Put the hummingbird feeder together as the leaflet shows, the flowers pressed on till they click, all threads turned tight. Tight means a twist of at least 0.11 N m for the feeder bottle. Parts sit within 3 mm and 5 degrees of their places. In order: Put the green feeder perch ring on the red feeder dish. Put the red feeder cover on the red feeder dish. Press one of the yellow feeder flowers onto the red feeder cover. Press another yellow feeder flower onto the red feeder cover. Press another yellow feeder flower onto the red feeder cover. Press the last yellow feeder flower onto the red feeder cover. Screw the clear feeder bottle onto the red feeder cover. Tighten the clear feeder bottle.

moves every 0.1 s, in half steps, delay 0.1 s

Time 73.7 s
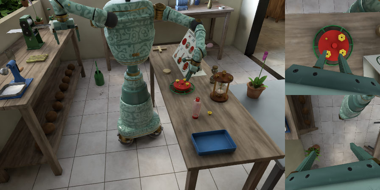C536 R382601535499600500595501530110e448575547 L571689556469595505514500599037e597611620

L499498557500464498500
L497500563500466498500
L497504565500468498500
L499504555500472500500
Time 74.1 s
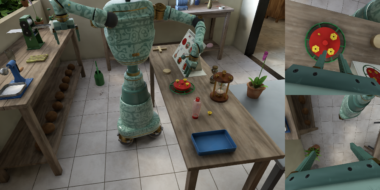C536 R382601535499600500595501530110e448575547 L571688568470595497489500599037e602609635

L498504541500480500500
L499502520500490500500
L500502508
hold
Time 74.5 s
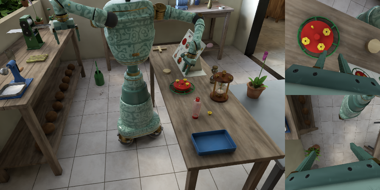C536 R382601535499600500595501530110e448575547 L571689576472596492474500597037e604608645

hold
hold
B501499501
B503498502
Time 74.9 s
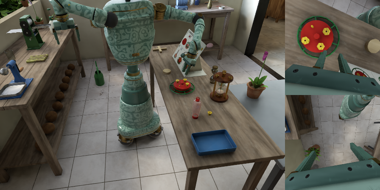C536 R382601535499600500595501530110e448575547 L571689577471596492474500597037e604607645

B505496503
B506494504
B508491506
B510490507
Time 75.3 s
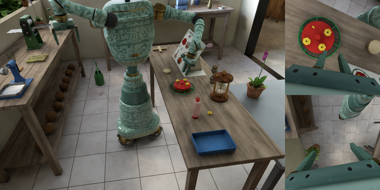C536 R382601532499600500595501531110e448575544 L571689575471596492473500596037e603607644

B512488508
B514487509
B516485511
B518484512
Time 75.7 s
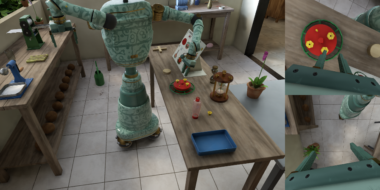C536 R381601523499600500594501533110e447575538 L569689571472596491471500596037e600607641

B519482513
B521481514
B522479515
B524478516
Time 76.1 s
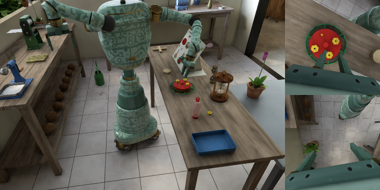C536 R381601510499600500593501537110e446575528 L567689565472596490467500594037e595607636

B525476517
B526475518
B527475519
B529474520
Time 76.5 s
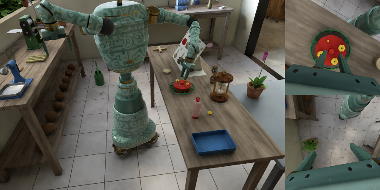C536 R382601492499600500591501541110e446575514 L564689557473596489462500593037e589607629

B530473520
B530471521
B531471521
B532470522
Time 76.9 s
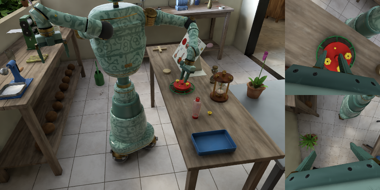C536 R384601472499600500588501547110e447575498 L563689547473596487457500590037e583607622

B532470521
B532470522
B533470522
B534469523
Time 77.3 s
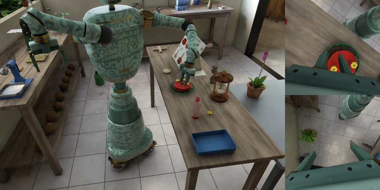C536 R387601450499600500585501552110e448575480 L561689537474596486451500587037e577607612

B533469522
B533470522
B533470522
B533469523
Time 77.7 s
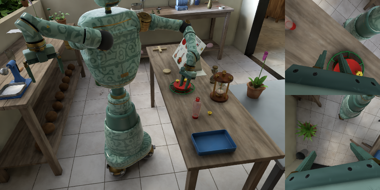C536 R392601428499600500582501558110e451575462 L560689526475596484446500584037e571607602

B532470522
B532471521
B531471521
B530472521
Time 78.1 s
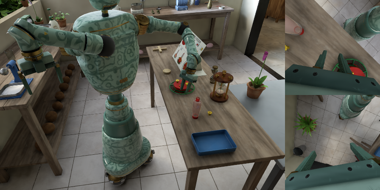C536 R398601407499600500578501563110e455575444 L559689515476596482440500580037e565607592

B529473520
B528474519
B528474519
B527475518
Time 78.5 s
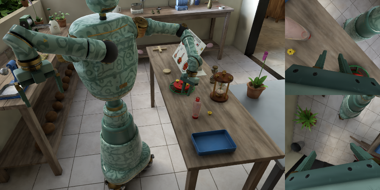C536 R405601389499600500574501567110e460575429 L559689506477596481436500577037e561607583

B524477516
B523478516
B522480515
B521481514
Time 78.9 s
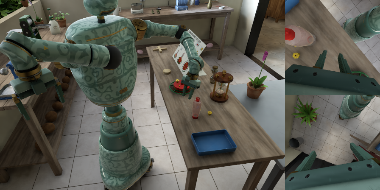C536 R411601373499600500571501571110e464575416 L560689498478596480432500573037e558607574

B519483512
B517483512
B515485511
B514487510
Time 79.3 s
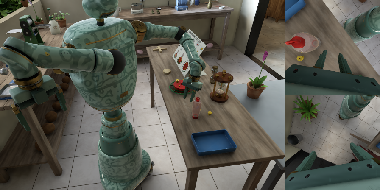C536 R417601362499600500568501573110e468575406 L561689492479596479429500571037e556607568

B512489508
B510490507
B508492505
B506494504
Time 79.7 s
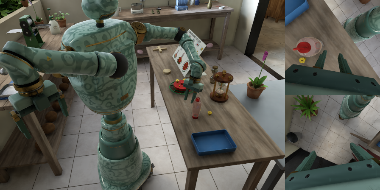C536 R421601355499600500566501575110e471575399 L562689488479596479428500569037e554607564

B504496503
hold
hold
hold
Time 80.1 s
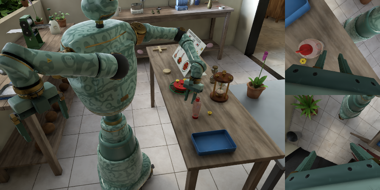C536 R422601353499600500566501575110e472575397 L562689487480596479427500569037e554607562

L520500509500492500500
L543500517500482500500
L568502518498472500500
L580504511498466500500
